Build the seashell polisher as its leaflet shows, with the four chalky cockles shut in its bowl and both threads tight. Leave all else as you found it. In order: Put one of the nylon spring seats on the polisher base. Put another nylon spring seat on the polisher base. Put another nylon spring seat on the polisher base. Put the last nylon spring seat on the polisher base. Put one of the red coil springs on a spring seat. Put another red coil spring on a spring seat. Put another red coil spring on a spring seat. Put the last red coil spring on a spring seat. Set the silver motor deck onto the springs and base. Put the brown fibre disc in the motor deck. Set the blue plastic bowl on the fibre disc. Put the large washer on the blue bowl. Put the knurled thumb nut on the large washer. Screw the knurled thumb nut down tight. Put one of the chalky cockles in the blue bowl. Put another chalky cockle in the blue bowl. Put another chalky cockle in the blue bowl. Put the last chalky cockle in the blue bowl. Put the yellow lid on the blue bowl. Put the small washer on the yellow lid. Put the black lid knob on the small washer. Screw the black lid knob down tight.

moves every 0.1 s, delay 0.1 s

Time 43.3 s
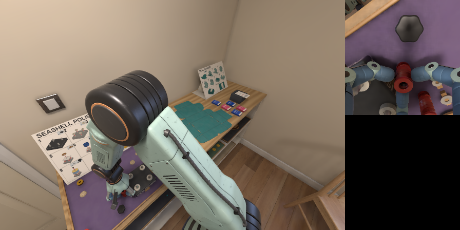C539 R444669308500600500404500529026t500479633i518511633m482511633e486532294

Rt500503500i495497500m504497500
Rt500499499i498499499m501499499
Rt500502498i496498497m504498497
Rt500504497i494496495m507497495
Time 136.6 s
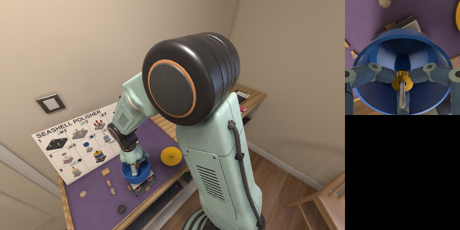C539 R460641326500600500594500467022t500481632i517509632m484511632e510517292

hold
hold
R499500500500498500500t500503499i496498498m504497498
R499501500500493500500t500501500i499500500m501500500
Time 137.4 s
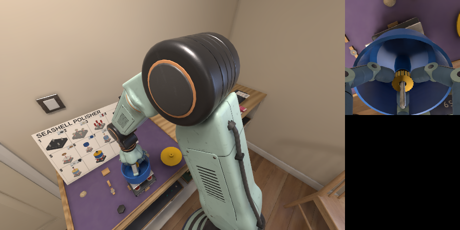C539 R460641326500600500599500485026t500479632i518511632m482511632e510518292

R500500500500445501500i501501500m499501500
R500500500499445501500i501501500m499500500
R500500500499445500500i501501500m498500500
R500500500500445500500
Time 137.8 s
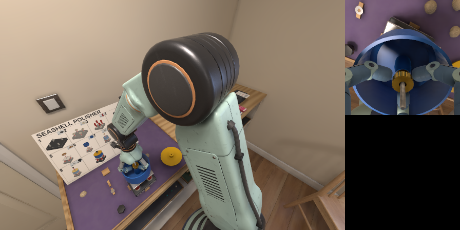C539 R460641326500600500571500571031t500476632i520512632m480513632e510518292

R500500500500444501500
R500500500499445501500
R500500500499446500500
R500500500500445500500
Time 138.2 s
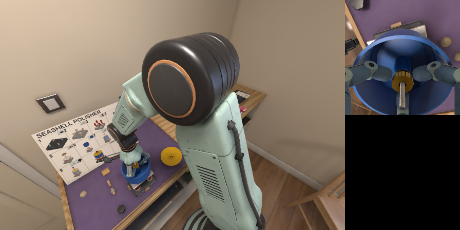C539 R460641326500600500494500600033t500476632i521512632m479513632e510518292

R500500500500445501500
R500500500500444501500
R500500500500445500500
R500500500500445500500
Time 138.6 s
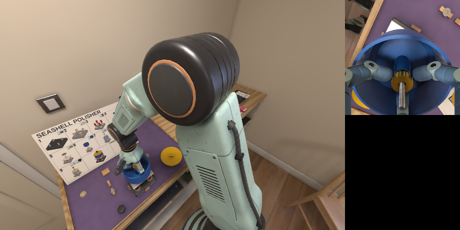C539 R460641326500600500422500563033t500476632i521512632m479513632e510517292

R500500500499444500500
R500500500499444500500
R500500500500445500500
R500500500500446500500
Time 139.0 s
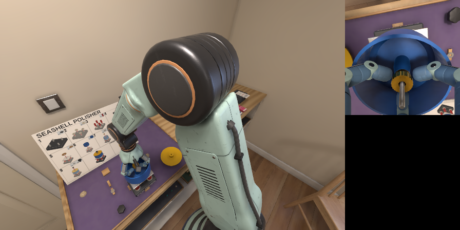C539 R460641326500600499400500494033t500476632i521512632m479513632e510518292

R500500500500444501500
R500500500500445501500
R500500500500446500500
R500500500500445500500
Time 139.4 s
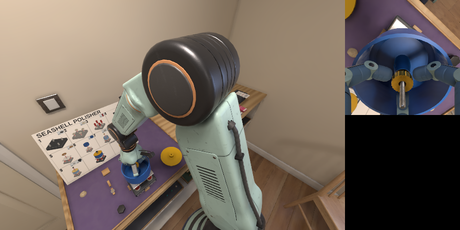C539 R460641326500600500437500422033t500476632i521512632m479513632e510517292

R500500500499444500500
R500500500499445500500
R500500500500444500500
R500500500500449501500
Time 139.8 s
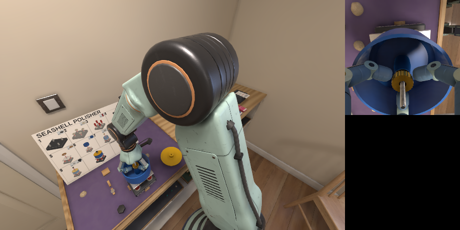C539 R460641326500600499526499404033t500476632i521512632m479513632e510518292

R500500500500468501500
R500500500500489500500
hold
hold
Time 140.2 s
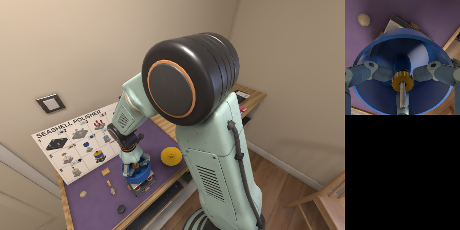C539 R460641326500600500568500427033t500476632i521512632m479513632e510518292

R501499500500501500500t500505500i496498500m504497500
R501499500500502500500
R501500500500503500500i496498500
R500500500500506500500t500498500i496498500m504498500
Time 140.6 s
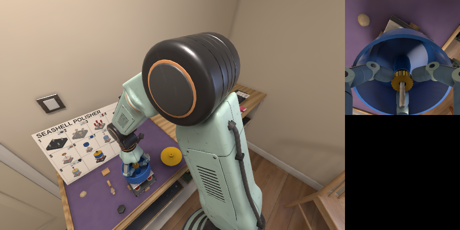C539 R460641326500600500568500427027t500479632i519511632m481511632e510517292

R500500500500524500500t500500499i498499499m502499499
R500500500500544500500t500503498i495497497m505497497
R500500500500554500500t500507496i492496494m507495494
R500500500500555499500t500506497
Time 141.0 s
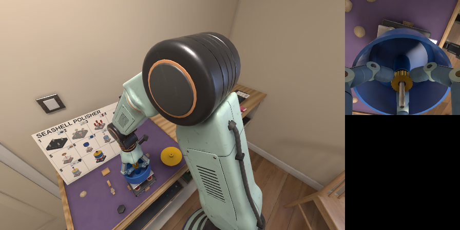C539 R460641326500600500547500411025t500478632i517509633m483511633e510517292

R500500500500555499500t500506497i492496495m508494495
R500500500501556499500t500506498
R500499500501554500500i492496496
R500500500500554500500
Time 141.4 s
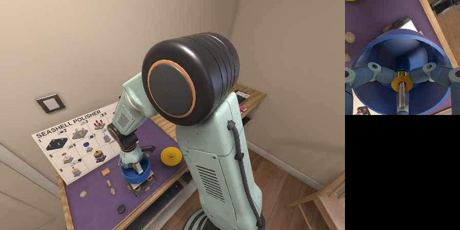C539 R460641326500600500456500410023t500480631i517509631m483510632e510517292

R501500500500556500500
R501500500500556499500
R500500500500555499500
R500500500500555500500
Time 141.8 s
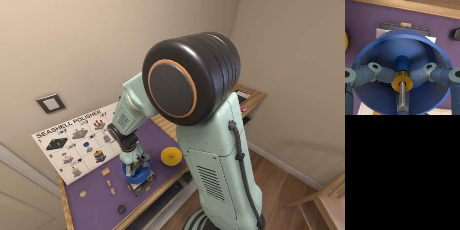C539 R460641326500600500404500472023t500481632i516509632m483510632e510517292

R501500500501556500500
R501500500501556500500
R500500500500556500500
R501500500500555500500
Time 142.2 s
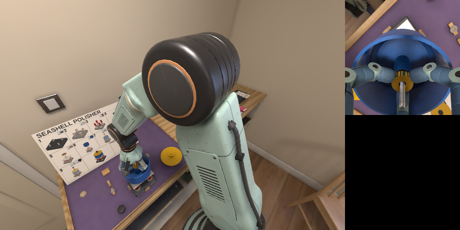C539 R460641326500600500415500553023t500481632i517509632m483510632e510517292

R501500500500554500500
R500500500500554500500
R501500500500556499500i491496495m507493495
R501500500500555499500
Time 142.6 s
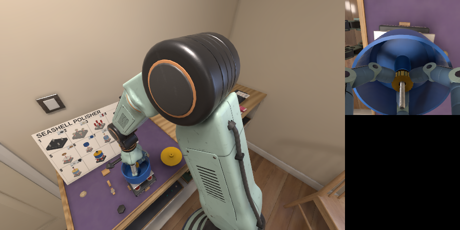C539 R460641326500600500482500598023t500481632i517509632m483510632e510517292

R500500500501555500500
R500500499501556500500
R501500499500556500500
R501500500500554499500
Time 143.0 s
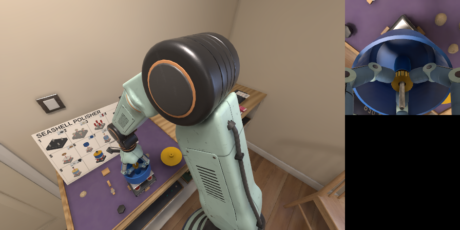C539 R460641326500600500562500579022t500481632i516510632m483509632e510517292

R500500499501556499500
R500500499501555500500
R500500499500555500500
R500500499500552499500
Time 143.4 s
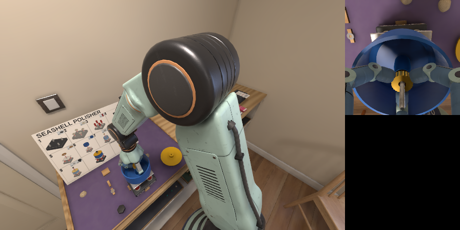C539 R460641326500600500598500518022t500480632i516509632m483509632e510517292

R500500500500531499500
R500500500500511500500
hold
hold
